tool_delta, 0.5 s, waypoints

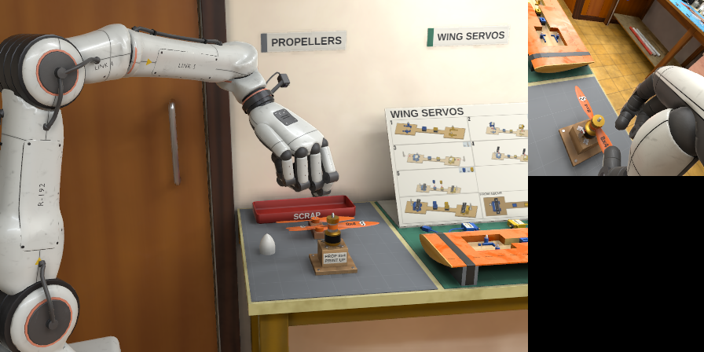R 74 369 1063, 10 99 7, 69 -1 -72, 14, tips 25 41 154, 24 92 157, 9 62 105, -14 57 94, -31 56 85. Camera 517, -1 29 96, 100 3 0

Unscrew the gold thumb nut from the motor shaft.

R521544510501486495499t500500500i500500500m500500500r500500500l500500500
